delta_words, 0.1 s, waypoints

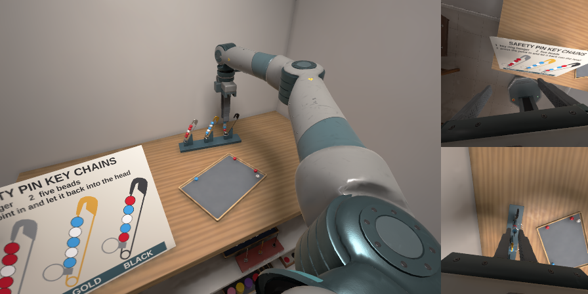R 21 446 810, 0 100 0, 28 0 -96, 21. L -404 231 151, 0 100 0, 67 0 74, 128. Base. Head -48 37. Camera 1402, 0 60 80, 100 0 0

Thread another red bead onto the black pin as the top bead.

R up 31 near 2 tipaway 0 L near 1 tipaway 0 B500500500
